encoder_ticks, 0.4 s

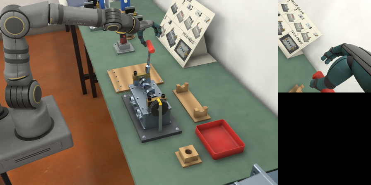R joints 122 -4 113 103 45 21 -48, 576 -9 264, 40 4 -92, 91 10 40, 51, tips 13 5 104, 20 68 105, 5 68 105. Torso joints 515. Base. Camera 54 -957 784, 35 73 -59, 89 -46 -4
3438,2005,3338,3220,2564,2286,1502,51,13,5,104,20,68,105,5,68,105,515,0,0,2048

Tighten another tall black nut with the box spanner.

3414,2090,3365,3250,2289,2255,1730,31,13,24,103,20,61,105,5,62,104,515,0,0,2048
